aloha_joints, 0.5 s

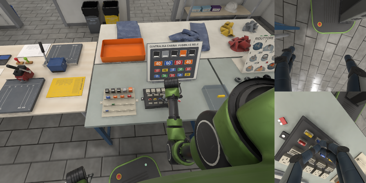R joints 21 0 107 -19 -82 -140, 454 -382 861, -4 15 -99, -47 87 16, 0, tips 0 -7 145, 12 6 146, -12 5 147. L joints 10 -38 111 -12 -108 -16, 129 253 720, 4 2 -100, -99 11 -4, 126, tips 0 75 145, 12 -74 147, -12 -74 147. Torso joints 662. Base. Head -21 56. Camera 97 -26 1655, 52 -20 -83, -35 -94 0
[0.176, -0.668, 1.929, -0.207, -1.892, -0.280, 1.00, 0.000, 0.075, 0.145, 0.012, -0.074, 0.147, -0.012, -0.074, 0.147, 0.366, -0.005, 1.874, -0.323, -1.428, -2.447, 0.00, 0.000, -0.007, 0.145, 0.012, 0.006, 0.146, -0.012, 0.005, 0.147, 0.662, 0.000, 0.000, 0.000, -0.360, 0.981]

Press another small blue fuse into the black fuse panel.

[0.174, -0.667, 1.929, -0.206, -1.893, -0.278, 1.00, 0.000, 0.075, 0.145, 0.012, -0.074, 0.147, -0.012, -0.074, 0.147, 0.366, -0.008, 1.855, -0.324, -1.408, -2.441, 0.00, 0.000, 0.017, 0.130, 0.012, -0.014, 0.136, -0.012, -0.016, 0.135, 0.662, 0.000, 0.000, 0.000, -0.362, 0.982]
